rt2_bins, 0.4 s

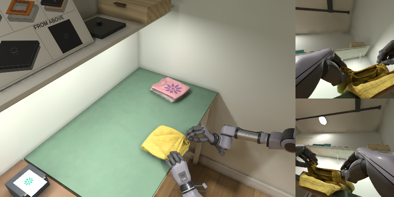R 545 -71 41, 74 65 -17, 22 0 98, 0, tips 16 48 121, 21 58 126, 5 57 125, -11 51 122, -29 52 109. L 557 73 44, 79 -59 -18, -22 0 -98, 0, tips 14 -45 122, 21 -59 126, 5 -60 126, -11 -52 122, -29 -53 109. Base. Camera 290 749 938, 41 -67 -61, -85 -53 1

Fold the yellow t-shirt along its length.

0 139 129 150 129 144 133 255 128 128 128 128 128 128 128 128 128 128 128 128 128 128 128 138 127 146 126 144 120 255 128 128 128 128 128 128 128 128 128 128 128 128 128 128 128 128 128 128
